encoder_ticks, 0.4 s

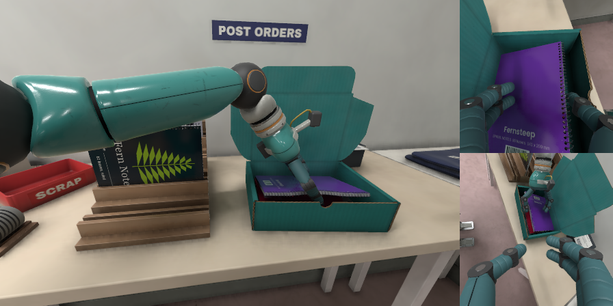R joints 14 72 27 125 97 -83 38, 404 -324 1052, 45 47 -76, 89 -16 43, 30, tips 0 -24 145, 12 23 146, -12 23 146. L joints 74 16 -50 70 69 -64 55, 537 -145 862, 11 -59 -80, -99 -3 -12, 78, tips 0 54 143, 12 -41 147, -12 -41 147. Torso joints 465. Base. Camera 200 4 1053, 93 4 -36, 4 -100 0
2204,2863,2355,3467,3151,1107,2485,30,0,-24,145,12,23,146,-12,23,146,2886,2226,1484,2842,2835,1317,2672,78,0,54,143,12,-41,147,-12,-41,147,465,0,0,2048

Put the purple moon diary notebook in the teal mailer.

2204,2862,2356,3467,3151,1107,2485,30,0,-24,145,12,23,146,-12,23,146,2926,2189,1507,2732,2919,1236,2646,81,0,50,146,12,-47,147,-12,-47,147,465,0,0,2048
